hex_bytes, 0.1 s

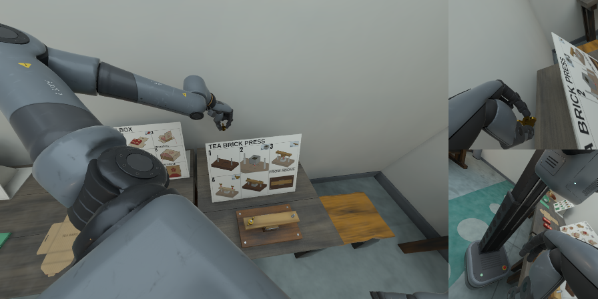R 384 476 -73, -1 100 0, -100 -1 -1, 58, tips 17 9 123, 27 84 125, 6 84 124, -16 84 121. L -3 445 504, 0 100 -1, -79 -1 -61, 6, tips 17 -30 123, 25 -60 125, 6 -44 67, -13 -42 60. Base. Head 41 50. Camera 724, 0 77 64, 100 0 0

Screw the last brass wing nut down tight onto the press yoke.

80080080080080080064F8008008008008008008008008008008008009157A378E7FE80092DFFF7FF7F180A7F48147F98007F37F1800800800800800800800800
